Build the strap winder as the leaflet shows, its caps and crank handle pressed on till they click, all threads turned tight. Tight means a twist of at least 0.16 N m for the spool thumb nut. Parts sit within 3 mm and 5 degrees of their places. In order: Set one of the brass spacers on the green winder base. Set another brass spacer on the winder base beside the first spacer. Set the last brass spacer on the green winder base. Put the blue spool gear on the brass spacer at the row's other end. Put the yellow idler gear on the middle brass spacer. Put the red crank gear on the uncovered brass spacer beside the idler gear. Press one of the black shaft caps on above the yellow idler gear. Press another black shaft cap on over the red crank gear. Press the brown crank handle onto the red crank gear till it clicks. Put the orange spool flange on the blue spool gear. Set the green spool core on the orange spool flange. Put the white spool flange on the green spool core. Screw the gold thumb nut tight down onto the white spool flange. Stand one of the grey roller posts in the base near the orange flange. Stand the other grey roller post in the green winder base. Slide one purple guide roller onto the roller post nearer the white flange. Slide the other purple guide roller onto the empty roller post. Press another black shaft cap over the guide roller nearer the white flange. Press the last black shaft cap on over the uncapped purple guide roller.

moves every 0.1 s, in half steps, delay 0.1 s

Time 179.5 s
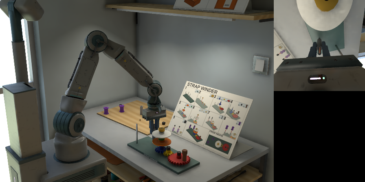C517 R521679642500600500412500453016e454561638

R500524500
R500508500
hold
hold
R500500500500500500511
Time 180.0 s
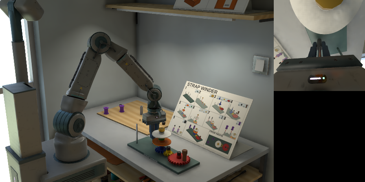C517 R521683642500600500412500453016e457563641

hold
hold
hold
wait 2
R500480500
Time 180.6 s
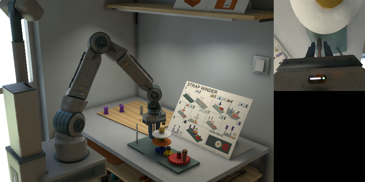C517 R521683642500600500412500453027e457563641

R500458500
R498440499
R498434499
R500432500
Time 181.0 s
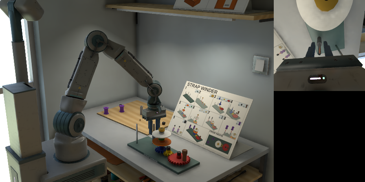C517 R521675642500600500412500453027e453560637

R500436509500500500503
R494454543e475496502
R488476582500496500500
R483494606503472503500
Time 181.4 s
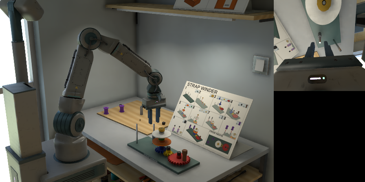C517 R521663644501600500411500453030e446557633

R483502611505448504500
R483506617506436505500
R480510629506436505500
R478512633506440507500
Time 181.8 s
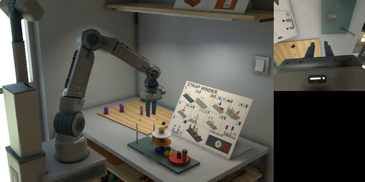C517 R517662669498600502430500429030e447560641

R478512633506446507500
R479512631504450506500
R479512631502450505500
R479512631501446507500
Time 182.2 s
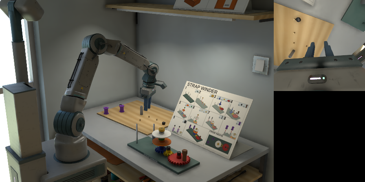C517 R513665697492600503464500407030e451567652

R480512629503442508500
R481512616502436510500
R482512604500432509500
R485514596499454506500
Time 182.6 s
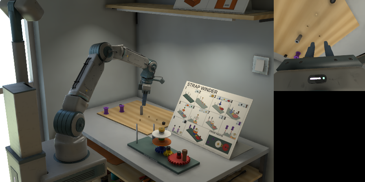C517 R509667724486599499506500400030e457581666

R487518593501480503500
R489522574
R493522550
R497512523
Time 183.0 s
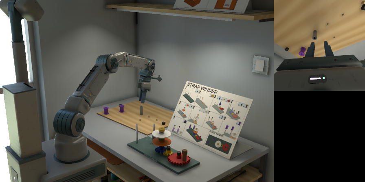C517 R506671742483598495528500404030e462597677

R499504506
hold
hold
hold
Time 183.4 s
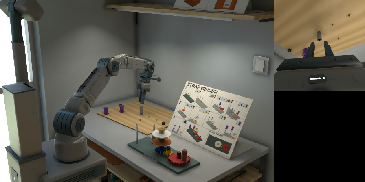C517 R506673745483598495528500404030e463600679

hold
R500512500
R500526500
R500538500
R502542501
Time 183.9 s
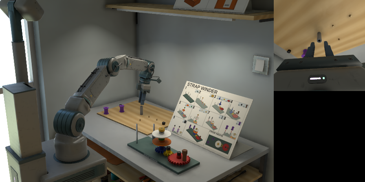C517 R506675745483598495527500404030e463601679

R501540498
R501532498
R500516500
hold
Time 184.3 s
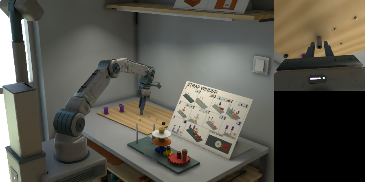C517 R506683745483598495528500404030e464603680

hold
R501500498500500500495
hold
R500500500500500500495
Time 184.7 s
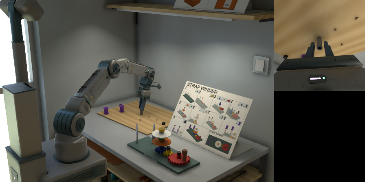C517 R506684745483598495528500404025e464603680

hold
R500498500500500500495
hold
R500500500500500500495
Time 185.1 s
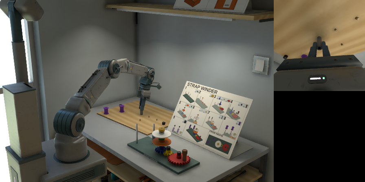C517 R506684745483598495528500404016e464603680

R500500500
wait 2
R499480497
R500462489
R497452457e478442475
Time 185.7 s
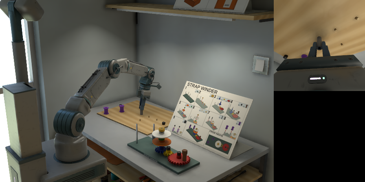C517 R506683745483598495528500404016e464603680

R496454421
R493454394
R494460381
R492464376
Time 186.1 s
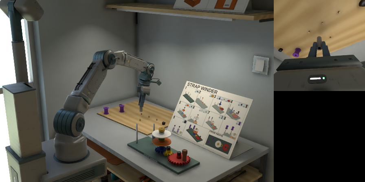C517 R505673731484599496527501404016e459587672

R493466374
R493466372
R495468373
R493468374
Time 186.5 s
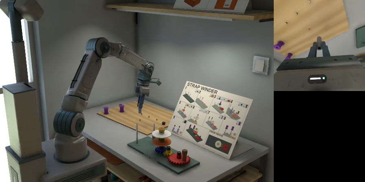C517 R503666705483599496527501404016e453570655

R493468374
R494468375
R494468375
R494470377
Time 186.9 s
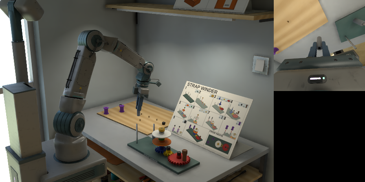C517 R501659679484599496527501404016e447559637

R494472381
R496478391
R497486404
R497496429
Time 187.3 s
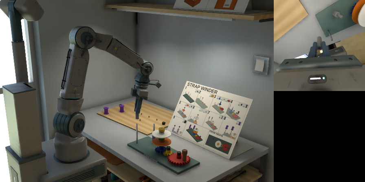C517 R500654654483599496527501404016e441553621

R498504451
R500504476
R501502492
hold
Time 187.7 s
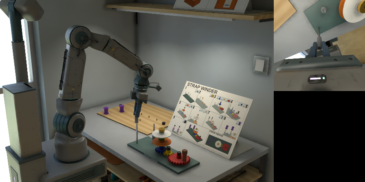C517 R499654643483598496527500404016e438552616

hold
hold
R499504502
R500508504
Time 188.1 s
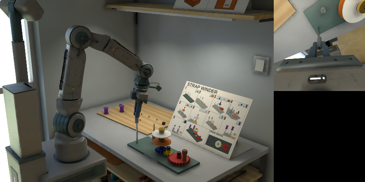C517 R499654642483598495527500404016e438552616

R500514504
R501520503
R500536500
R500550500
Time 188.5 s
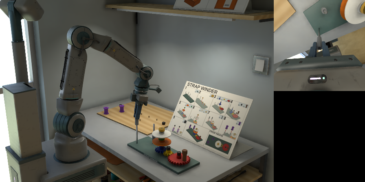C517 R499657643483598495528500404016e440552617

R500562500
R500570500
R500574500
R502570501
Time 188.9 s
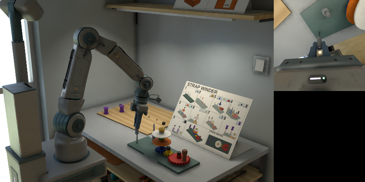C517 R499671643483598495527500404016e445554624

R500558500
R500544500e520516529
R500524500e509510519
hold
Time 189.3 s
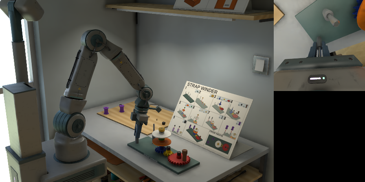C517 R499682643483598495527500404016e452558631

hold
R500506500
R500508500
R500510500
hold
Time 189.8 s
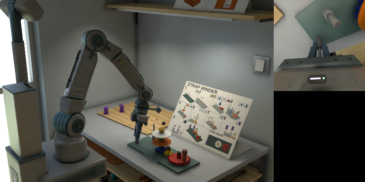C517 R499682643483598495527500404016e452558632

hold
R500510500500500500511
hold
hold
R500498500
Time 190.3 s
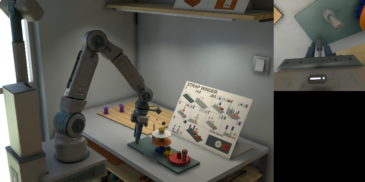C517 R499684643483598495528500404027e453559632

hold
hold
hold
hold
R500478500
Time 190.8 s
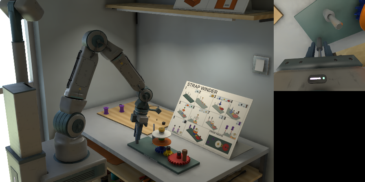C517 R499684643483598495528500404027e453559632

R500454500
R500436500
R500432500
R498432504
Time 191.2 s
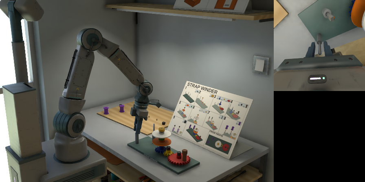C517 R499674643483599495528500404027e448556628

R491436516500500500517
R475458552
R457484591
R447502619500500496500
